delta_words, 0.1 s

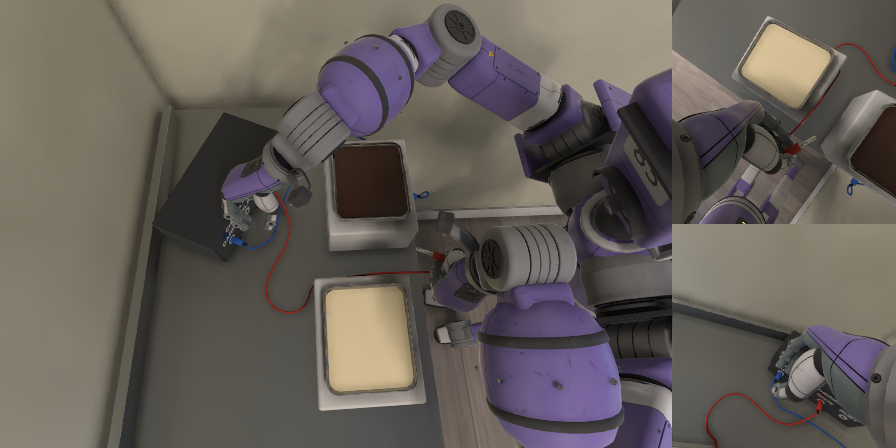R -119 550 224, 2 97 -26, -99 6 16, 24, tips 15 27 125, 23 66 125, 6 66 126, -10 40 66. L 200 557 161, 19 75 64, 27 -66 70, 6, tips 15 -36 124, 24 -59 125, 6 -56 125, -10 -42 56. Base. Camera 749, 3 93 38, 100 -3 0

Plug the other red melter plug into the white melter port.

R left 1 down 1 tipaway 0 open 1t500500500i500500500m500501500r500500500 L left 1 tipaway 0 close 6t502479492i498509497m500509495r500501500 B480472567
